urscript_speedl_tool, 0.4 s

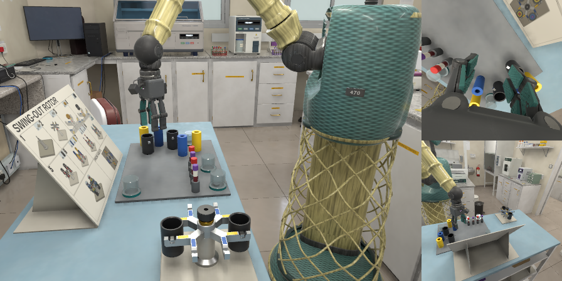R -188 328 984, 0 100 0, -62 0 78, 62. Camera 475, 0 37 93, 100 -1 0

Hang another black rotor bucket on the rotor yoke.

speedl(in_tool([-0.028, 0.159, 0.069, 0.00, 0.00, 0.02]), a=5)
rq_move(113)
